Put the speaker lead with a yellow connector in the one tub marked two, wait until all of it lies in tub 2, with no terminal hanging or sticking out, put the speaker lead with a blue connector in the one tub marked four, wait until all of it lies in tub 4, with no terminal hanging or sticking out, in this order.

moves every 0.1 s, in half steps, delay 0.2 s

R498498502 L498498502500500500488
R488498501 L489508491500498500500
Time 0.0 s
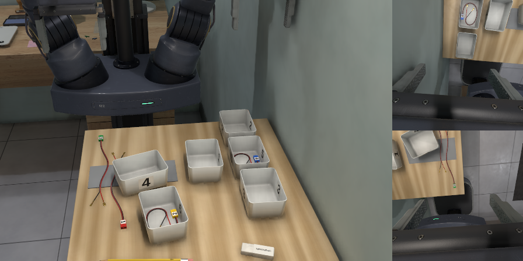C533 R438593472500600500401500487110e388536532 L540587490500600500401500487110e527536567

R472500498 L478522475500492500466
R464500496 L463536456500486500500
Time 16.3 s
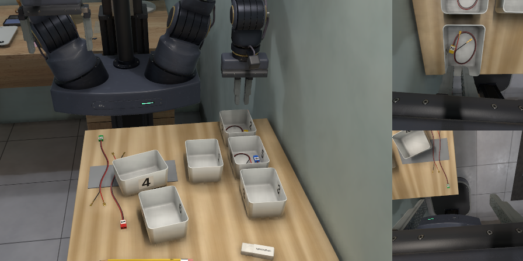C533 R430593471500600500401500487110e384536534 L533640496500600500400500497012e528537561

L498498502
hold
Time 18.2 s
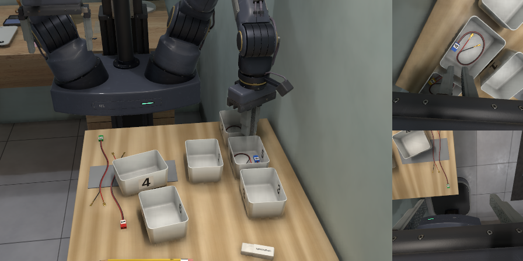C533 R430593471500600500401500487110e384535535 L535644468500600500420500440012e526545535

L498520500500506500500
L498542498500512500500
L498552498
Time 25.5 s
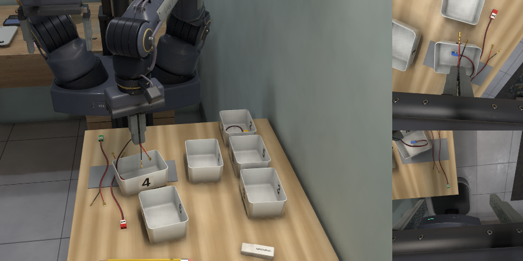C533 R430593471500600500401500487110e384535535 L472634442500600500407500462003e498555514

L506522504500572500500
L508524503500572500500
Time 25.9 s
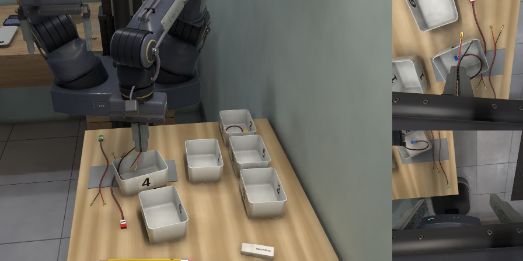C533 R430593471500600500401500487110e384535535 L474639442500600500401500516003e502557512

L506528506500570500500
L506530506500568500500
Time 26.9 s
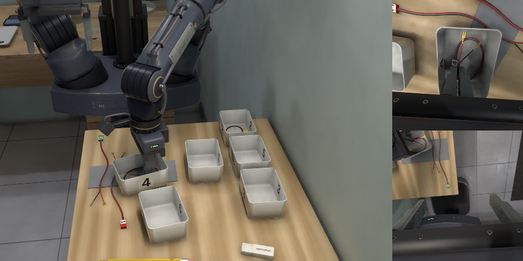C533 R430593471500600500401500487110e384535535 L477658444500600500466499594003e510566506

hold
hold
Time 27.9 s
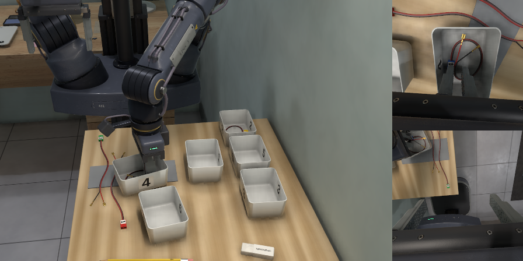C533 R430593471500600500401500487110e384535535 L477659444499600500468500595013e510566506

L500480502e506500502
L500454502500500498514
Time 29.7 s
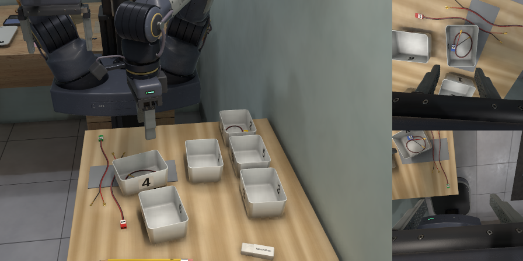C533 R430593471500600500401500487110e384536535 L477626444500600500468500595060e510556514

hold
hold
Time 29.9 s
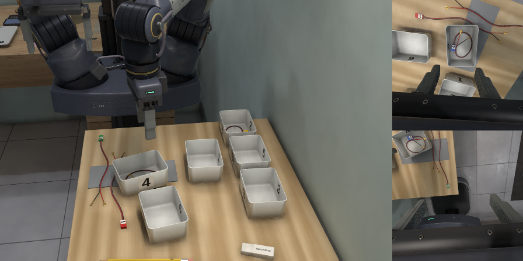C533 R430593471500600500401500487110e384536535 L477626444500600500468500595060e510556514

hold
hold
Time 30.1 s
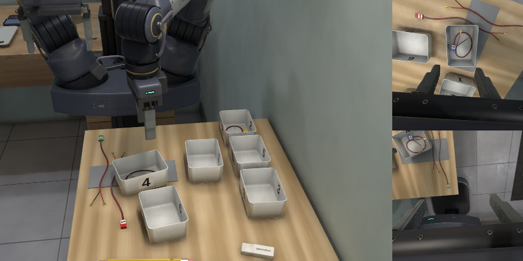C533 R430593471500600500401500487110e384536535 L477626444500600500468500595060e510557514

hold
hold
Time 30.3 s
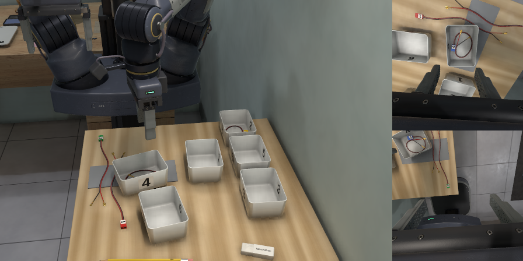C533 R430593471500600500401500487110e384536535 L477626444500600500468500595060e510557514

hold
hold
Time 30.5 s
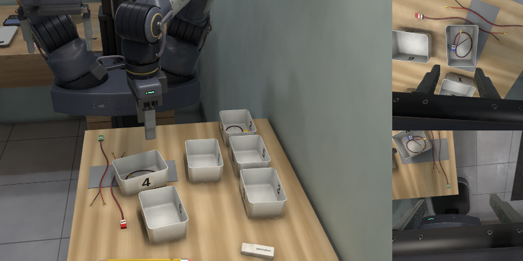C533 R430593471500600500401500487110e384536535 L477626444500600500468500595060e510556514

hold
hold
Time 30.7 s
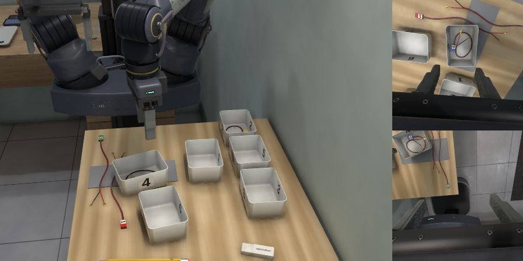C533 R430593471500600500401500487110e384536535 L477626444500600500468500595060e510556514

done
